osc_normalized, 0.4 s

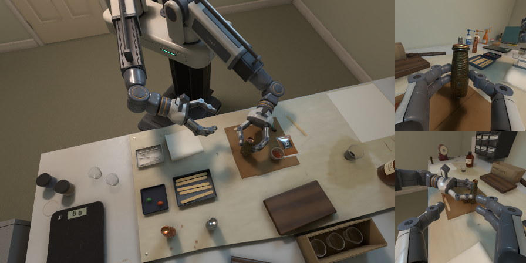R 392 479 141, -41 84 -36, 90 44 1, 57, tips 0 -38 145, 12 36 146, -12 37 146. L 376 618 66, 99 5 -11, 5 -100 -1, 28, tips 0 23 145, 12 -22 146, -12 -24 146. Camera 734 647 728, -41 -28 -87, -52 85 -3

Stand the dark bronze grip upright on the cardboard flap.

[0.000, 0.000, 0.000, 0.000, 0.000, 0.000, 0.08, 0.000, 0.000, 0.000, 0.000, 0.000, 0.000, 0.000, 0.000, 0.000, 0.000, 0.001, -0.060, 0.000, 0.000, 0.000, 0.79, 0.000, 0.000, 0.000, 0.000, 0.000, 0.000, 0.000, 0.000, 0.000]
